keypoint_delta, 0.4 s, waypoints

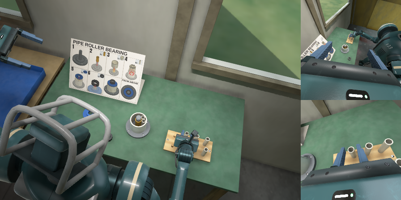R 271 1171 580, 22 57 79, 96 1 -27, 34. L -375 700 651, 91 40 -9, -13 8 -99, 110. Base. Camera 1262, 6 83 55, 100 -7 0

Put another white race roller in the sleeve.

R500506500499498501499498502 L500499500 B500500500
